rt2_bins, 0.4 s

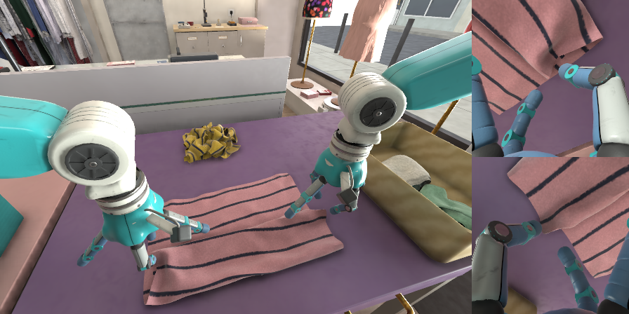R 377 -274 867, -1 1 -100, 98 18 0, 28, tips 0 -21 123, 96 0 108, 0 20 123, -96 0 108. L 370 70 865, 1 1 -100, -100 -4 -1, 28, tips 0 20 123, 94 0 111, 0 -21 123, -96 0 109. Base. Head -15 38. Camera 159 -22 1197, 76 -20 -62, -26 -97 0

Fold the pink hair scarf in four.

0 138 129 145 128 128 175 199 128 128 128 128 128 128 128 128 128 128 128 128 137 129 146 129 129 73 199 128 128 128 128 128 128 128 128 128 128 128 128 128 128 128 128 128
